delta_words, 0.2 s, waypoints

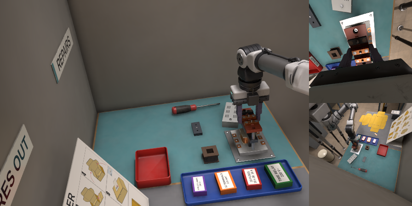R 228 672 915, 0 100 0, 100 0 6, 49. Base. Camera 785, -7 53 84, 99 13 0

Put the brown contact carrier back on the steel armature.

R down 5 tipaway 0 close 7 B500500500
